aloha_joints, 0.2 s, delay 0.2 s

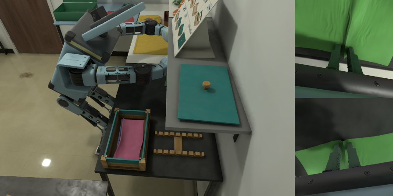R joints 118 -7 -89 39 86 -87 -44, 635 25 14, 0 0 -100, -100 -2 0, 16. L joints 117 32 -87 70 -95 88 -51, 635 240 14, 0 1 -100, -100 -2 0, 16. Torso joints 311. Base. Camera 568 -1046 910, -12 71 -70, 99 14 -3
[2.043, 0.563, -1.516, 1.230, -1.665, 1.543, -0.889, 0.15, 2.068, -0.131, -1.555, 0.685, 1.501, -1.525, -0.770, 0.15, 0.311, 0.000, 0.000, 0.000]

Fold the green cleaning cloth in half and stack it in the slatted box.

[2.036, 0.560, -1.515, 1.218, -1.661, 1.538, -0.898, 0.09, 2.063, -0.144, -1.558, 0.655, 1.500, -1.526, -0.787, 0.09, 0.311, 0.000, 0.000, 0.000]
